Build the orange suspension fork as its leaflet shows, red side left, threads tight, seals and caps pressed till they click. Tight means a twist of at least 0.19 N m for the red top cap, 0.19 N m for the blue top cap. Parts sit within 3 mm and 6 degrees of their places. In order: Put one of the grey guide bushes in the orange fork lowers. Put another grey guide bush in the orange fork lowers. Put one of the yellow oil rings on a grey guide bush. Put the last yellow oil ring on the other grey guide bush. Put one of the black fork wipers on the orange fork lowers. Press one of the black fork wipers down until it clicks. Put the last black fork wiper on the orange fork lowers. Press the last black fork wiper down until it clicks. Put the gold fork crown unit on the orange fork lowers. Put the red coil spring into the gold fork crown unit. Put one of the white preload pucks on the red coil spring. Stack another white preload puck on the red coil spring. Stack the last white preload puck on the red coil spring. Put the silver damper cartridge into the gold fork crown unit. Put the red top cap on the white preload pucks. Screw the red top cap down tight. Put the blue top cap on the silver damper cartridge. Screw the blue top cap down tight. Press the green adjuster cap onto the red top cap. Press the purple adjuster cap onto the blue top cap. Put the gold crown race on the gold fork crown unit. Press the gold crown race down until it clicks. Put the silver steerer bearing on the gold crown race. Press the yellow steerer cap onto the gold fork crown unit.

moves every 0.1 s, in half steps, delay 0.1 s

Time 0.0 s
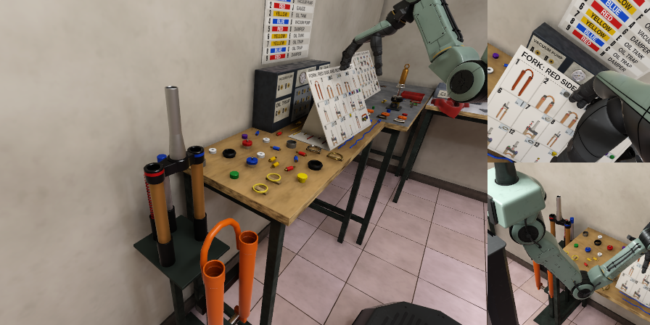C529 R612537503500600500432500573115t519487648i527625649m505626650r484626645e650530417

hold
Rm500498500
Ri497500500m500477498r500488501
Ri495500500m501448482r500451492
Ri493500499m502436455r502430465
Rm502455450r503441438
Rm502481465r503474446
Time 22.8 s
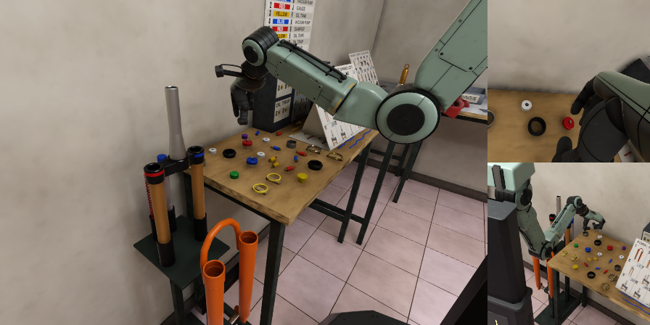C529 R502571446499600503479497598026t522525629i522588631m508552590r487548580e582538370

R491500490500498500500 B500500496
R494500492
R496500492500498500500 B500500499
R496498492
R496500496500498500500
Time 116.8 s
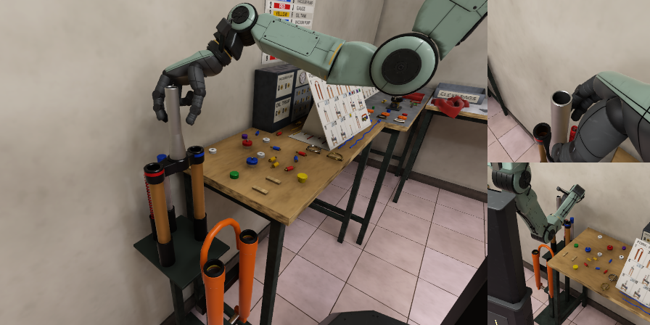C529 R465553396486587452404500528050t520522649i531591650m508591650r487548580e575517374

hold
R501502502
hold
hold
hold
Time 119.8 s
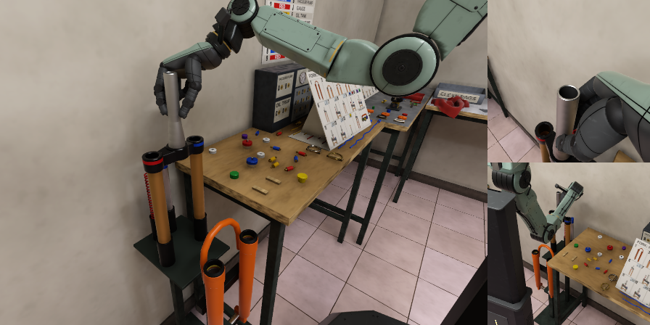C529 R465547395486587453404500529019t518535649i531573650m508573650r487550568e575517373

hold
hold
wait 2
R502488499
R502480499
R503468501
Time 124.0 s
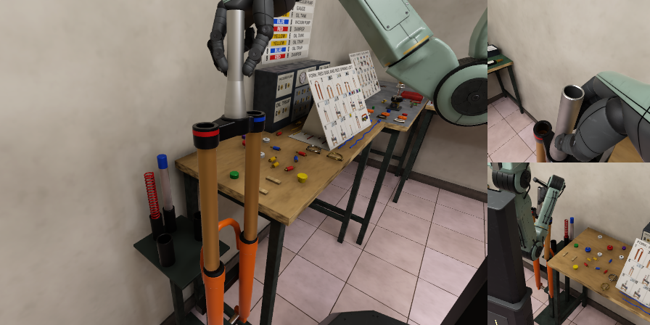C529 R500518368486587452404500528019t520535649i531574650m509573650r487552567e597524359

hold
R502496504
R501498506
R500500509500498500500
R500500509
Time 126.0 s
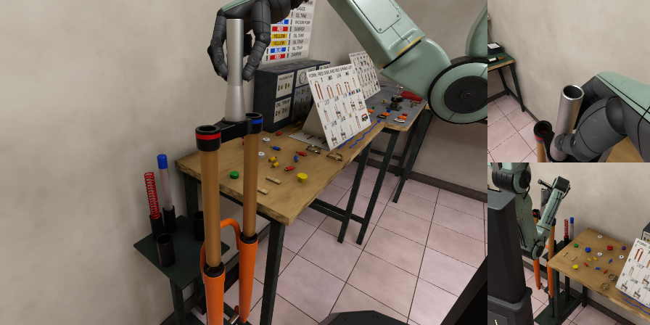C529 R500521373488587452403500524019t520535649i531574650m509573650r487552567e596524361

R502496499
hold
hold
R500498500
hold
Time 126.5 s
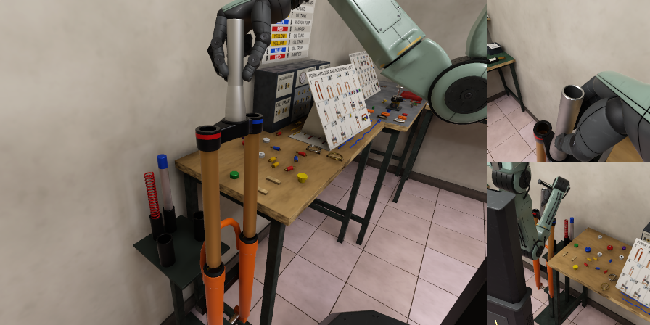C529 R500521373488587452403500524019t520535649i531574650m509573650r487552567e597524360

R502500499
R502502499
R500504500
R500506500
R503510501
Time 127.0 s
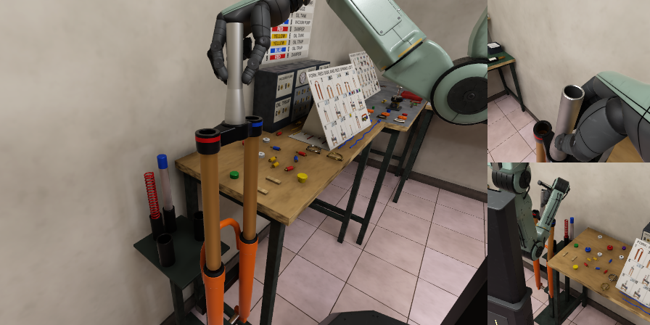C529 R500523373488587452403500524019t520535649i531574650m509573650r487552567e598524360

R503514501
R501512502
R501506502
hold
hold
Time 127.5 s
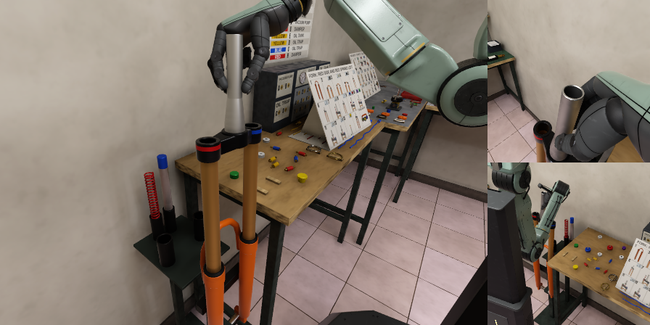C529 R500527373488587452403500524019t520535649i531574650m509573650r487552567e599525359

R502494499
hold
R504496491
R507498483
R507500476
R508504473
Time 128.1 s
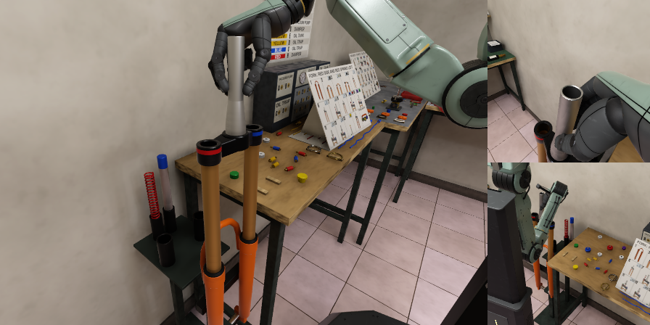C529 R500528370488587452403500524019t520535649i531574650m509573650r487552567e601525358

R508512477
R507520483
R503526489
R503534494
R504542498
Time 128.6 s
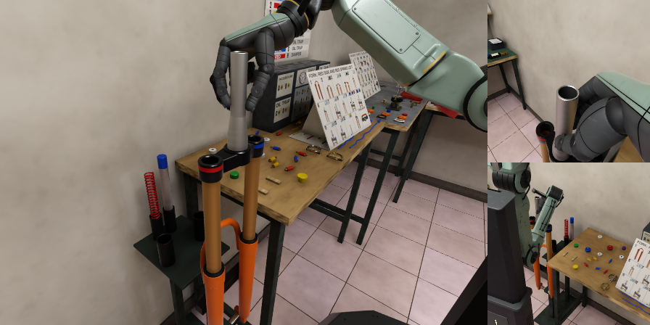C529 R501534365488587452403500524019t520535649i531574650m509573650r487552567e606525354

R503546501
R503550501497500499500
R500552500
R502552499
R503546501
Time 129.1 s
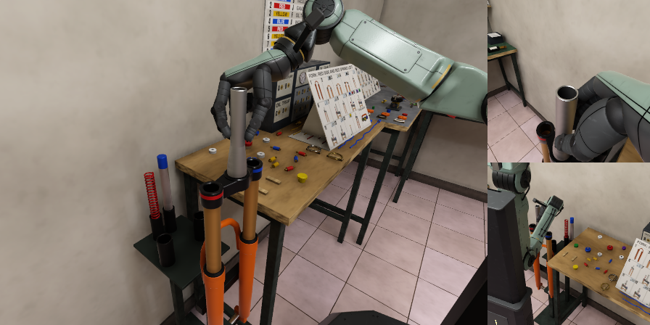C529 R502550365488587451403500524019t520535649i531574650m508573650r487552567e612525351

R503542501
R503538501
R502530499
R500520500
R500512500
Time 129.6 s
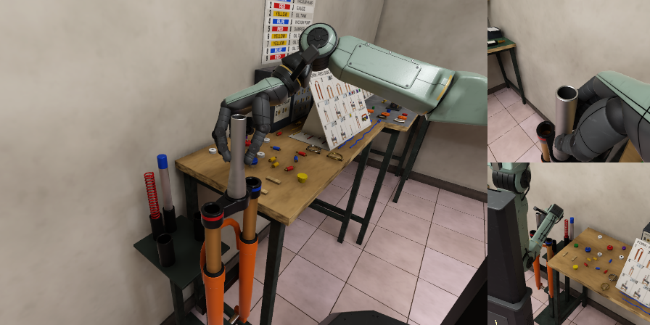C529 R502561365488587451403500524019t520535649i531574650m508573650r487552567e614525350

R503508501
hold
R502500499
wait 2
R500502500t505526491i498486495m499489495
Rt502509498i499495499m500496499
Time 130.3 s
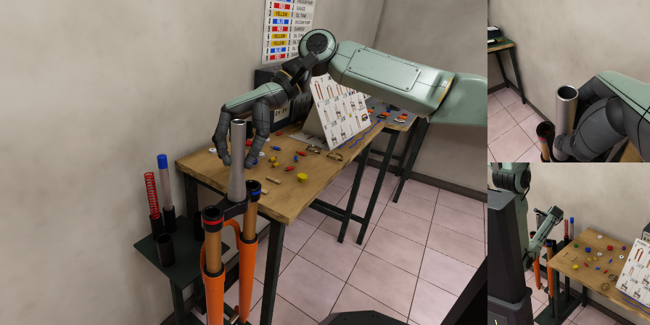C529 R502562365488587452403500524020t520534649i532573650m508573649r487552567e615525350

Rt500499500i500501500m500500501
Rm500501500
R499502498500500500500i500501500m500501500
Rt501500500m500501500
Rt500498500i499503500m500503500
Rt500495499i499507499m500508499r500499504
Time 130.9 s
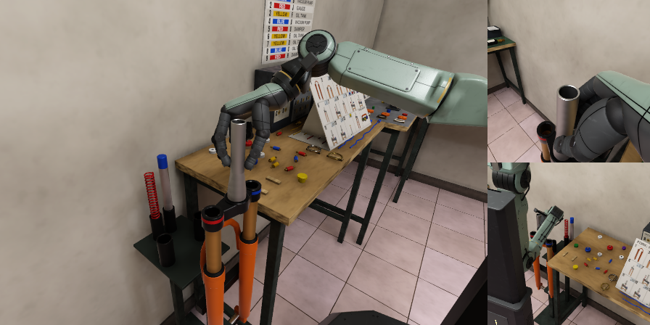C529 R502562365488587451403500524024t520532649i531576651m508575650r487552567e615525350

Rt500493499i500509499m500512499r500497507
Rt500493499i500510499m500511500r500497508
Rt500496500i500506500m500506501r500498507
Rt500499500r500500505
hold
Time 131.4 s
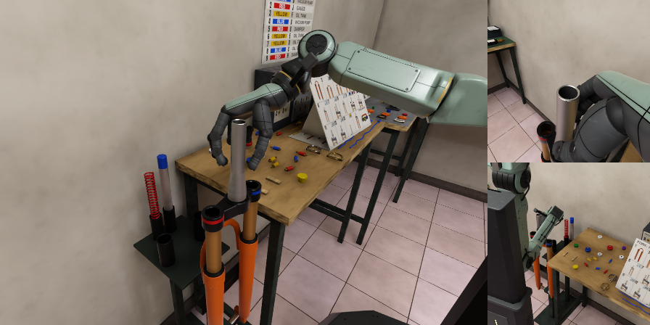C529 R502562365488587451403500524044t520524648i531587650m508588650r487548576e615525350

R500498500r500500502
hold
R500498500
hold
R501496502
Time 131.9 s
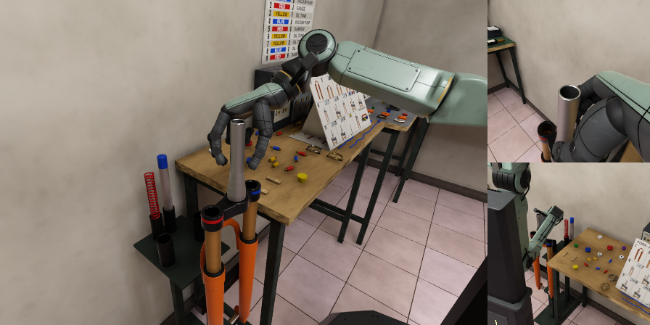C529 R502562365488587451403500524044t520524648i531588650m508588650r487548579e615525350

R501492506
R502480512
R504466520
R507452526
R508448527
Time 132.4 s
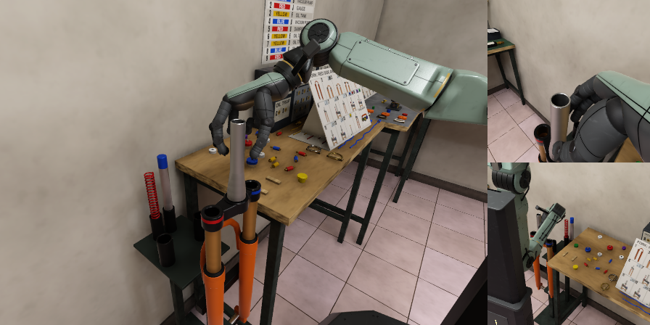C529 R503555369487586451403499524044t520524648i531588650m508588650r487548579e613525350

R505468518
hold
hold
R500500500
R497498504502498499500t500499500i500501500m500501500
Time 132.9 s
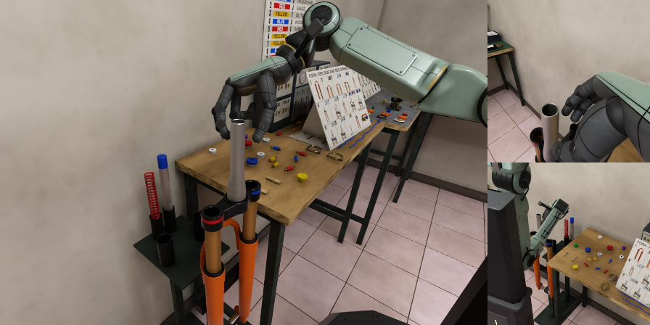C529 R503551371488587451403500524044t520524648i531588650m508588650r487548579e611525351

R486496517510496497500
R471496531520492496500
R447514537528488494500
R430536538533488494500
R422544537534488495500
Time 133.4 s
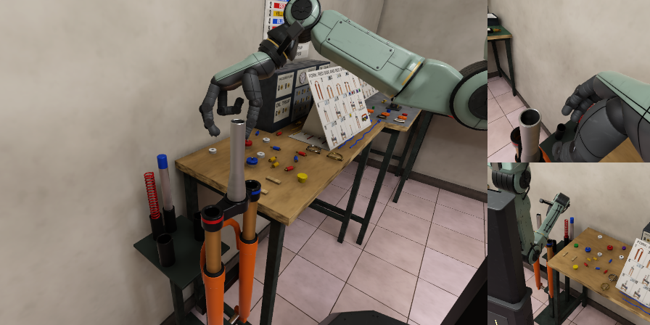C529 R493554380496595469401501516046t520524648i531589650m508589650r487548579e599525358

R421544536533488498500
R422544533533488498500
R421544531534488500500
R419542530535488502500
R416542529535488502500
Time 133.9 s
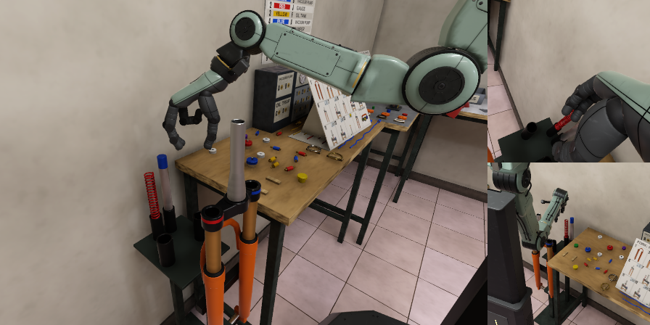C529 R471567391501600499400501504046t520524648i531589650m508589650r487548579e580520364

R416542529535488502500
R418540528536488503500
R423538526532488505500
R427538525530488504500
R438536524522492504500
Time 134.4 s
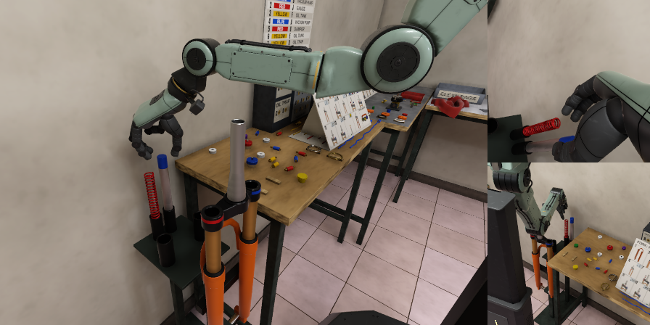C529 R449578400499596530400501492046t520524648i531589650m508589650r487548579e561512366

R448534521516496505500
R459530517509496504500
R478516510
hold
R503500501501500502500
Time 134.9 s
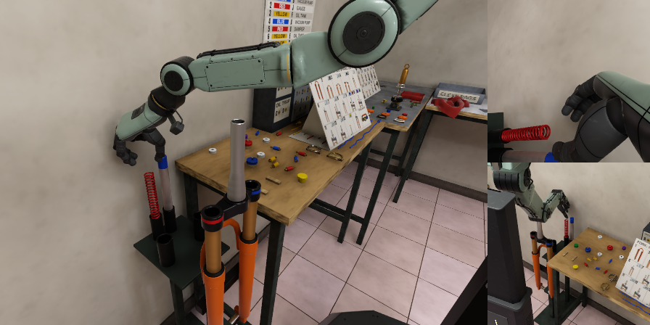C529 R440584405497593537401501489046t520524648i531589650m508589650r487548579e551504369

hold
hold
hold
hold
R498502501
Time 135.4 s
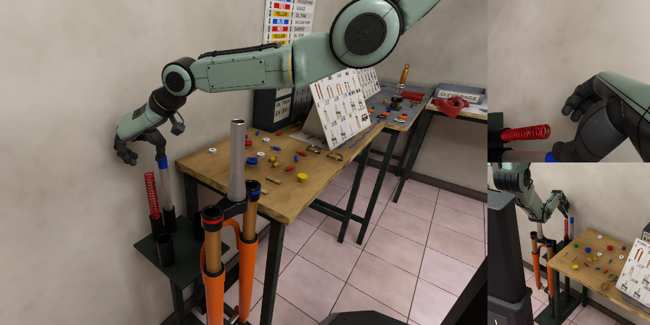C529 R440584405496593537401500489046t520524648i531589650m508589650r487548579e551505369

hold
hold
hold
R500502500
R500510500e500512500
R500522500e502524499
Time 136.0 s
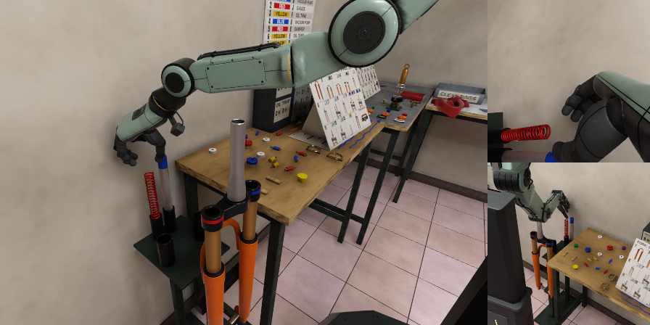C529 R440585405496593537401500490046t520524648i531589650m508589650r487548579e551505369

R500528500e502530499
R500520500e502522499
hold
R500500500
hold
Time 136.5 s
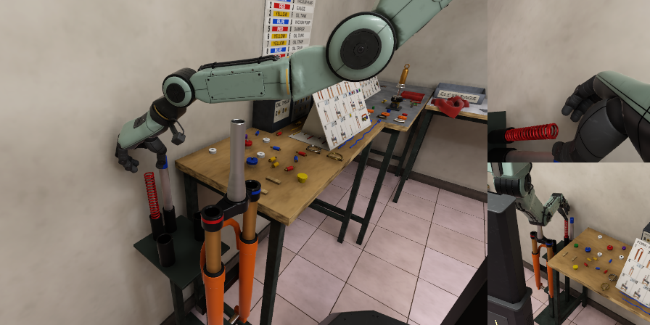C529 R440589405496593537401500489046t520524648i531589650m508589650r487548579e551510369

hold
R502520499
R502540499
R502546499
R500540500
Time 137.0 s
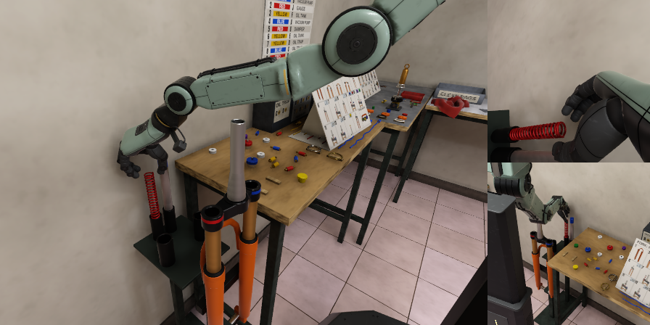C529 R440595405497593537401500490046t520524648i531589650m508589650r487548579e549508369

R500524500
R500506500
hold
hold
R500500500
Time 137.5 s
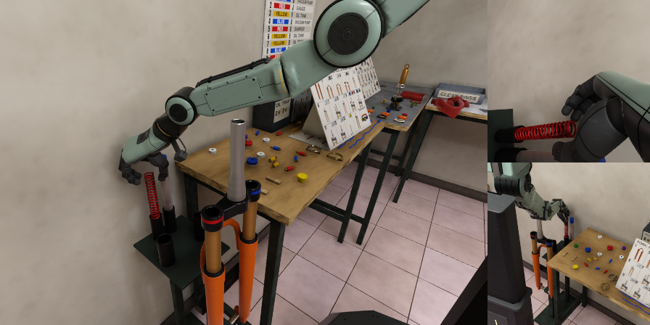C529 R440599405496593537401500490046t520524648i531589650m508589650r487548579e545505370

hold
Rt500503500i500497500m500496500
Rt500505500i500495500m500495500
Rm500495500
Rt500504500i500495500m500494500
Rt500503500i500495500m500495500
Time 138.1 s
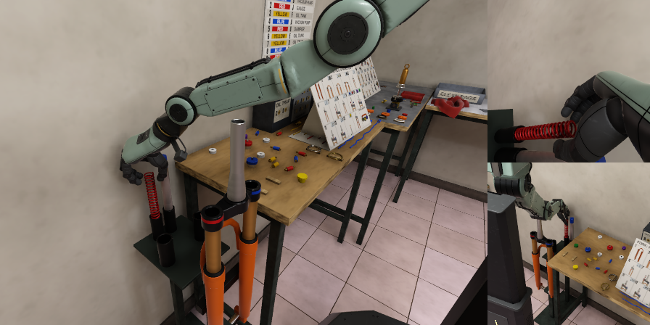C529 R440599405496593537401500490036t520528648i531584650m508584650r487548579e545505370

Rt500503500i500495500m500494500
Rt500503500i500495500m500494500
Rt499503500i500495500m500494500
Rt499504500i500495500m500494500
Rt500504500i500495500m500497500
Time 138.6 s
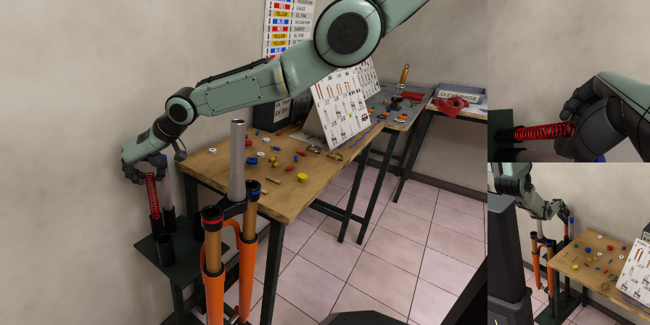C529 R440599405496593537401500490024t520532649i531576650m508575650r487548579e545505370

Rt500499500i500495500m500500499
Ri500497500
Rt500508498i499498499m499494498r500500499
Rt501515497i499497498m499492498r500500496
Rt501514497
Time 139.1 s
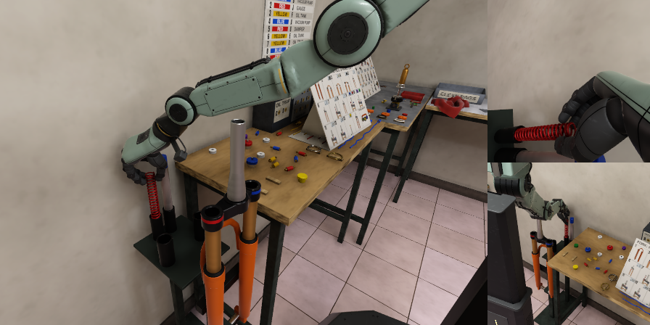C529 R440599405496593537401500489020t519533648i531572650m508573650r487548578e545505370

R500490500t501514497i499496499m500492497r500500496
R500470500t501512497i499495499r500500497
R500454500t500512497r500500497
R500448500t500513496r500501497
R500450500t500515496i499494498m499490496r500501497
